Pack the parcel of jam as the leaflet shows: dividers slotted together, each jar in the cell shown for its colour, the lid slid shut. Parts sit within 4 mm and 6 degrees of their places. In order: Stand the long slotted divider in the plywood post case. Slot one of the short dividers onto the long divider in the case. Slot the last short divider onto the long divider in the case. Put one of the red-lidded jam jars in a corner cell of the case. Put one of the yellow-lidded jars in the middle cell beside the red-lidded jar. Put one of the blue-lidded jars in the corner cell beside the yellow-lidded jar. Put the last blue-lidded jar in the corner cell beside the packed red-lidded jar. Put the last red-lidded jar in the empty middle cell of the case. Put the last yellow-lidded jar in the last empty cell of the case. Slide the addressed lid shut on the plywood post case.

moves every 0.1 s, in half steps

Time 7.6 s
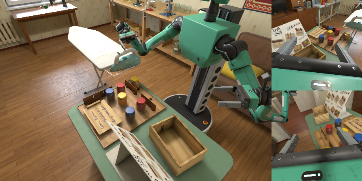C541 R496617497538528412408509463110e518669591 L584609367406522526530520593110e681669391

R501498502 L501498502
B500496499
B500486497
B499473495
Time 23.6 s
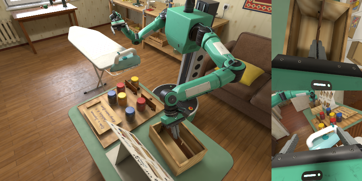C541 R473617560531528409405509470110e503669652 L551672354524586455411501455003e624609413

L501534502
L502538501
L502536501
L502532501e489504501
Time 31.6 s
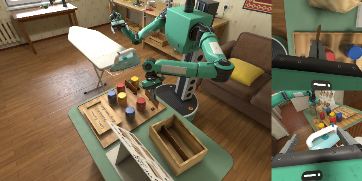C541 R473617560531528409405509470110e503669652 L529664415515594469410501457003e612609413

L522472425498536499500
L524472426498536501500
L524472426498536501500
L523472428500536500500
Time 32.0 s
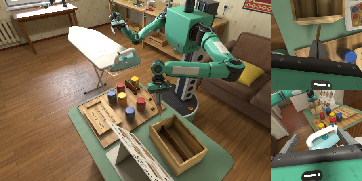C541 R473617560531528409405509470110e503669652 L533658399506594466402500482003e623607413

L524476426500536500500
L521480427498534501500
L521480427498536501500
L523482428498536499500
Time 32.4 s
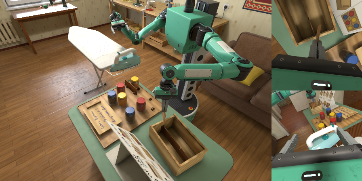C541 R473617560531528409405509470110e503669652 L538654382497594466400500509003e632606413

L523486428498536499500
L523490430500536500500
L523492430500534500500
L523496430498536501500
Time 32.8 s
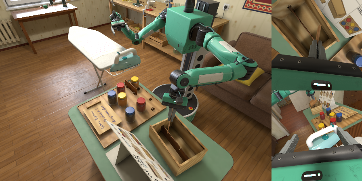C541 R473617560531528409405509470110e503669652 L543653366488594469407500536003e637606414

L522498431498536501500
L525500430498534499500
Re498500499 L523502430498534499500e490494497
L522506433498534499500
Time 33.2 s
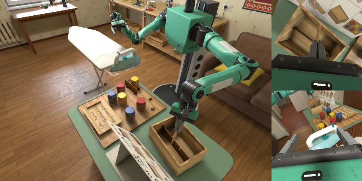C541 R473617560531528409405509470110e503669652 L547654350480594473419500559003e638606414

L518502449498528499500
L513502466498520499500
L506498485
L502498499500502500500
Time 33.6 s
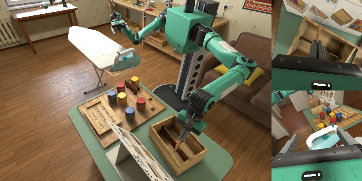C541 R473617560531528409405509470110e503669652 L550655341476594475429501571003e636606413

hold
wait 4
L501494504
hold
hold
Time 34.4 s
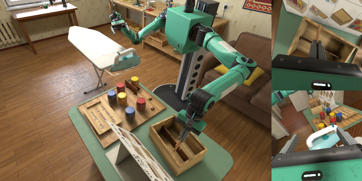C541 R473617560531528409405509470110e503669652 L550654341477594476429501571003e636606413

hold
L503506503
L503514503499502502500
L501520502499506502500
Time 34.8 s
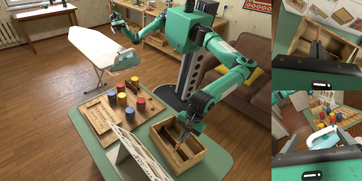C541 R473617560531528409405509470110e503669652 L550657341476594476430500572003e636606413

L501524504500510500500
L498526508500520500500
L495526509500530500500
L496526507500534500500
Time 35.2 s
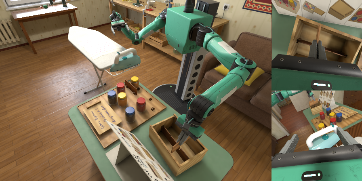C541 R473617560531528409405509470110e503669652 L549663342472594481444500583003e636608414

L498524508500532500500
L498520506499520502500
L501518504500508500500
L501518504
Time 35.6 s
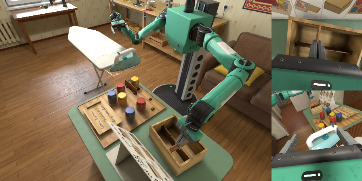C541 R473617560531528409405509470110e503669652 L549669343470594485455500589003e636609413

L501520504
L501524502
L501530502
L501534502
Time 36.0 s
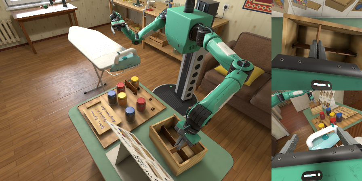C541 R473617560531528409405509470110e503669652 L549675343470594485455500589003e635610413

L501536502
L501534502
L501530502
L499522502
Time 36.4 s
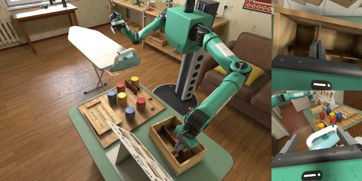C541 R473617560531528409405509470110e503669652 L549683343470594485455500589003e634612413

L501516504
L501506502
hold
hold
L501498502498500501515
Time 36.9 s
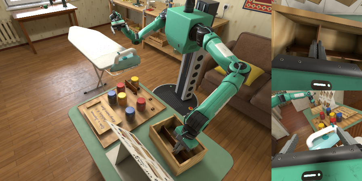C541 R473617560531528409405509470110e503669652 L549685343470594485455500589003e633613413

hold
hold
hold
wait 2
L501480502
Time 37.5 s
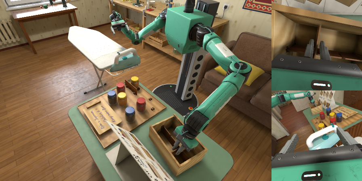C541 R473617560531528409405509470110e503669652 L549685343469594484455500589018e634613413

L501460502
L499432504500502500500
L497414512502504501500
L485412531501510504500
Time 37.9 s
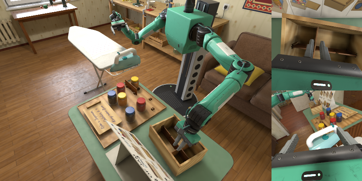C541 R473617560531528409405509470110e503669652 L549672344469594485456500590018e636610413

L473424555500516508500
L462448579499524512500
L454472593498530514500
L448484604500534516500
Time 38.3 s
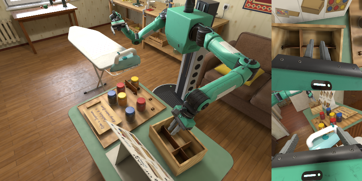C541 R473617560531528409405509470110e503669652 L541661359459591490472498596018e642608415

L449488605500534516500
L449490605500534516500
L449490605500534515500
Re499500496 L449490605500534515500e490496497
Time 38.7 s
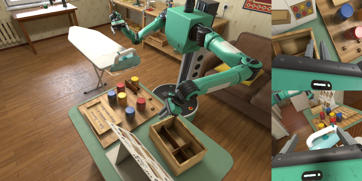C541 R473617560531528409405509470110e503669652 L529659382448585502497496600018e645608415

L451494607499536512500
L451494607497536510500
L453500607498534508500
L453502606497534505500
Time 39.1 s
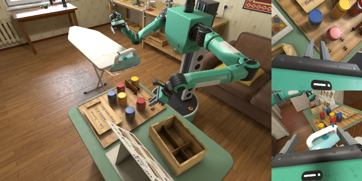C541 R473617560531528409405509470110e503669652 L520658402444582513521498598018e641608414

L454504604496534501500
L455506606495534497500
L455510606493534496500e429506494
L458512603493534494500e422502496
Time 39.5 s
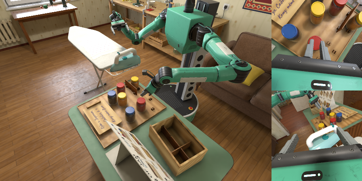C541 R473617560531528409405510470110e503669652 L509661427450583525548502588018e629610413

L458514603492534490500e411504499
L461518599491534487500e404504503
L462520595489532487500
L465522594488530484500
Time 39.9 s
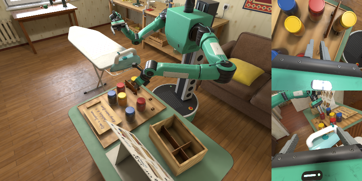C541 R473617560531528409405510470110e503669652 L500665448465589530569502573018e610611413

L467520586488528484500
L474516566491522487500
L484510543494514492500
L495504519497506497500
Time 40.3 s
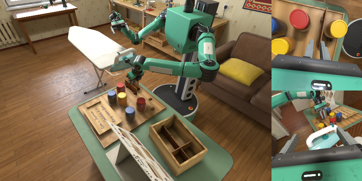C541 R473617560531528409405510470110e503669652 L494669462478593528579500561018e594611417

hold
hold
L501498502
L501500504
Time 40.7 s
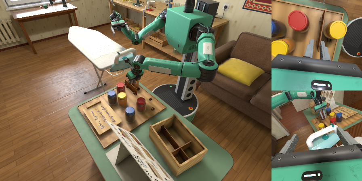C541 R473617560531528409405509470110e503669652 L494669463479594528580500560018e593612417

L504510509
L505522514
L505534520
L506542522
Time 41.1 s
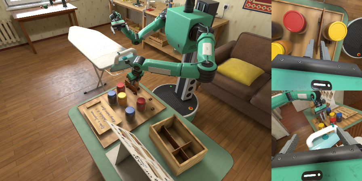C541 R473617560531528409405509470110e503669652 L494674466479594528580500560018e592613417

L504542518
L501538511
L500530508
L500524506
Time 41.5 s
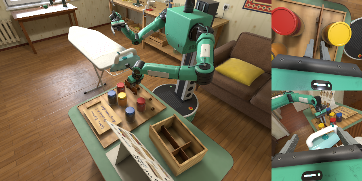C541 R473617560531528409405510470110e503669652 L494682468479594528580500560018e591617418

L499512504500500500500
hold
hold
L502498501500500500482
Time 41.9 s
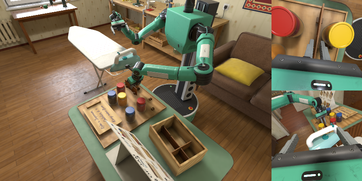C541 R473617560531528409405509470110e503669652 L494684469480594528580500560018e591618419

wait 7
L502500501
hold
hold
L502484499
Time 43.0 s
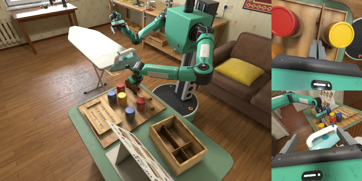C541 R473617560531528409405509470110e503669652 L494684469480594528580500560003e591618419

L502466499e501484498
L505438495500498500500e505470495
L510420486500496500500
L522424462500488500500
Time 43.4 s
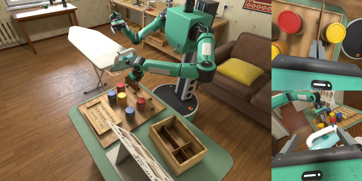C541 R473617560531528409405510470110e503669652 L495673467479594528579500561003e593612417

L537442437500480500500
L546458421500476500500
L548468413500474500500
L549472410500474500500
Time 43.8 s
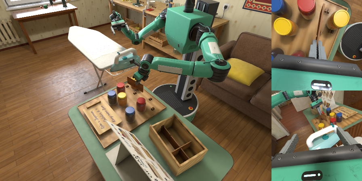C541 R473617560531528409405509470110e503669652 L502664453475594524569500572003e608609414

L551472410500474500500
L551472410498474499500
L551474410498472499500e561488498
L551476410500472500500e558488499
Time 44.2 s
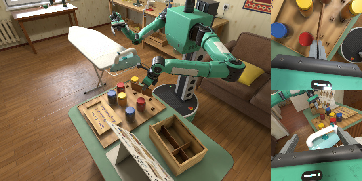C541 R473617560531528409405509470110e503669652 L514657430470594517551500586003e624607413

L553480409500472500500e555492502
L553482409501472498500
L552482406500472500500
L553488409498472499500
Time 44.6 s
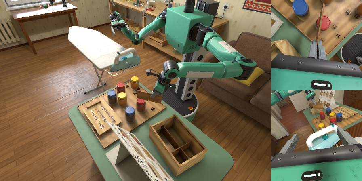C541 R473617560531528409405509470110e503669652 L526654410467594512532499595003e636606414

L554492407498472499500
L553492409500472500500
L553496409500472500500
L554500407498472499500
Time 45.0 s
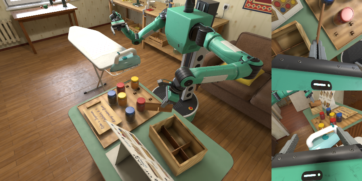C541 R473617560531528409405509470110e503669652 L537653389466594505511499599003e645606415

L553502409498472499500
L553502411498472499500
L549504418498474499500
L537504437500480500500
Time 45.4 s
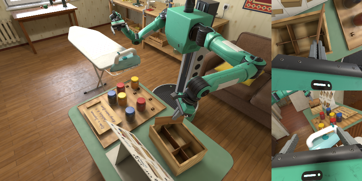C541 R473617560531528409405509470110e503669652 L547654372466594498493500600003e649606416

L522502462500488500500
L510500484498494499500
hold
hold
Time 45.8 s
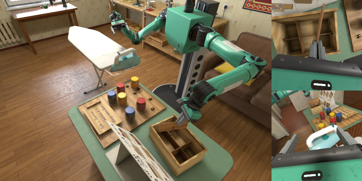C541 R473617560531528409405510470110e503669652 L551655364466594495485500599003e649606416

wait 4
L501496504
hold
hold
L501504504
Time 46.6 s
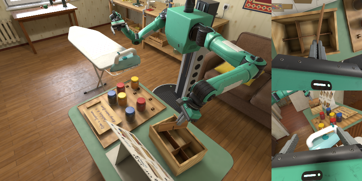C541 R473617560531528409405509470110e503669652 L551655364466594495485500599003e649606416

L499514504
L499522504500494500500
L501526504500488500500
L500524506499478502500
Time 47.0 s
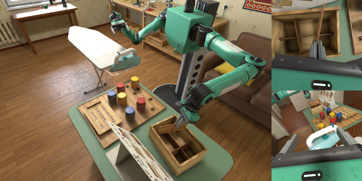C541 R473617560531528409405510470110e503669652 L551661365467594493478500598003e649606416

L500524506499470502500
L500524508500468500500
L500524508500468500500
L500524506500480500500
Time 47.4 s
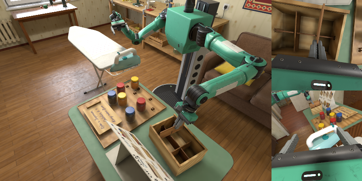C541 R473617560531528409405509470110e503669652 L550667366469594485456500590003e650607416

L501520502500492500500
L501518502
L501518502
L501524502
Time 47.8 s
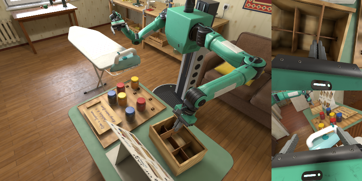C541 R473617560531528409405509470110e503669652 L551671366470594485455500589003e650607416

L499530502
L499534502
L501536502
L501534502
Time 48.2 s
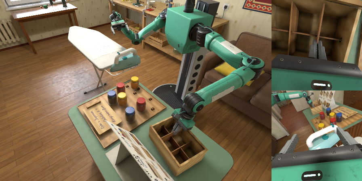C541 R473617560531528409405509470110e503669652 L550680366470594485455500589003e649608416

L501530502
L501522502
L501516502
hold
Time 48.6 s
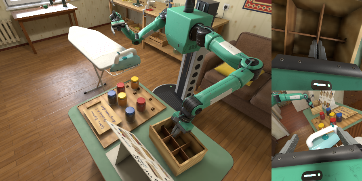C541 R473617560531528409405509470110e503669652 L550685366469594485455500589003e648609416

L501500502
hold
hold
L501498502500500500515
hold
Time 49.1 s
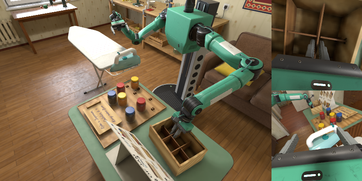C541 R473617560531528409405510470110e503669652 L551685366469594485455500589018e648609416

hold
hold
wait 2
L499480502
L499458502
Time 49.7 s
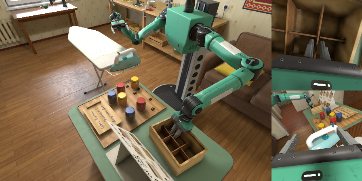C541 R473617560531528409405510470110e503669652 L550684366469594485455500589018e648609416

L500430506
L496410514497498503509
L483410533494498509500
L469422556493496513513
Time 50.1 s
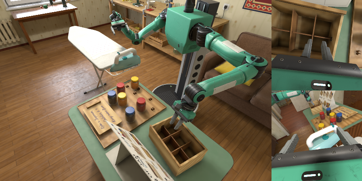C541 R473617560531528409405509470110e503669652 L548665371466592481454501589037e652607417

L455448575491494518500
L445470589488492522512
L443482597488492524500
L443488599488492522510
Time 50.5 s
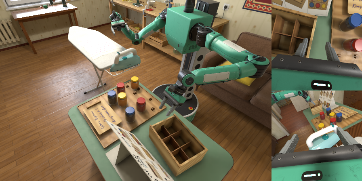C541 R473617560531528409405510470110e503669652 L536659390453584471448501586060e654606418

L445494599489492518500
L445500599492492516510
L444508601494492513500
L447512598495492509508e428514483
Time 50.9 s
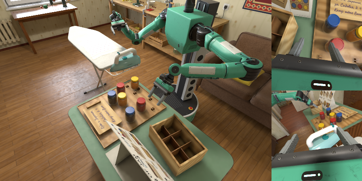C541 R473617560531528409405509470110e503669652 L524660411447576463443500582079e646609415

L450520594499494504500
L454522589499494502503
L467522570500494500500
L478512544
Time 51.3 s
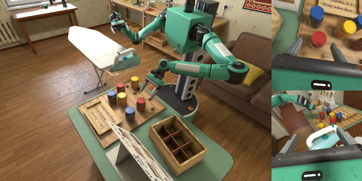C541 R473617560531528409405510470110e503669652 L515665427448575460439500580082e630613413

L490504522
L500500508
hold
L502498501
hold
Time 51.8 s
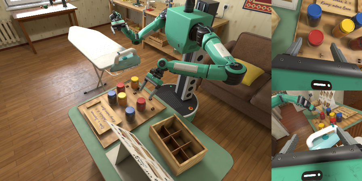C541 R473617560531528409405509470110e503669652 L514665429448575460439500580082e627614413

hold
hold
L502498501
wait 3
L497506497
L493516494
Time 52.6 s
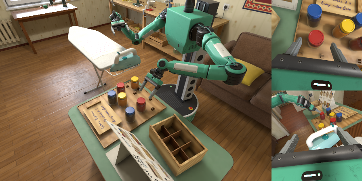C541 R473617560531528409405509470110e503669652 L514666428448575460439500580082e627614413

L488528491
L485532488500498500500
L485532488
L488526491
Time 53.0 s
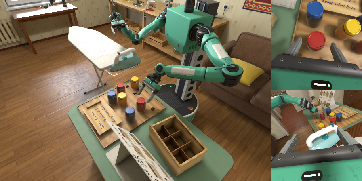C541 R473617560531528409405510470110e503669652 L511672426448575460439500579082e624616413

L491520494
L493516496
L497508497
hold
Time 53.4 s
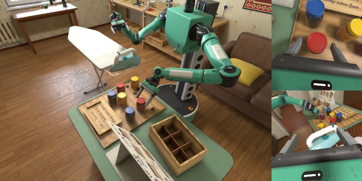C541 R473617560531528409405509470110e503669652 L509677424448575460439500579082e623618413

hold
L501498502500500500462
hold
hold
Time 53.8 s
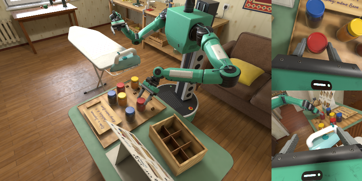C541 R473617560531528409405509470110e503669652 L509677424448575460439500579055e623618413

hold
hold
hold
L502480501
L502460501e501484498
